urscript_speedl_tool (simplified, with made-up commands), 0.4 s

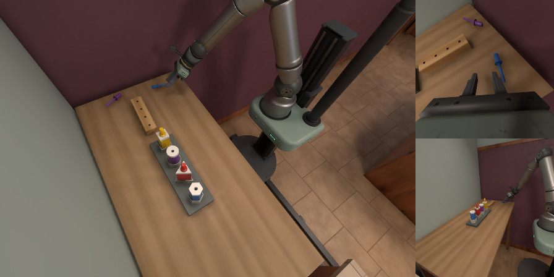R -144 719 737, -65 73 -19, -11 16 98, 33. Base. Camera 788, 5 86 51, 100 -6 0

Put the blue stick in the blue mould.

speedl(in_tool([0.008, 0.094, 0.012, -0.05, 0.19, -0.44]), a=5)
rq_move(179)
set_base([0.000, 0.000, 0.000])
